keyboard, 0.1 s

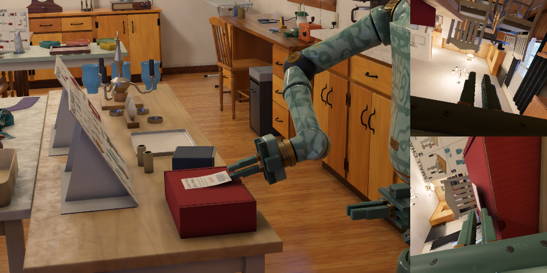R 55 531 1590, -95 26 -16, 25 97 5, 10. L 282 511 1258, -98 2 -18, 18 2 -98, 12. Base. Camera 630, -1 27 96, 100 3 0

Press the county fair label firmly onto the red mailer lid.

R> d10 r2 w2 l1
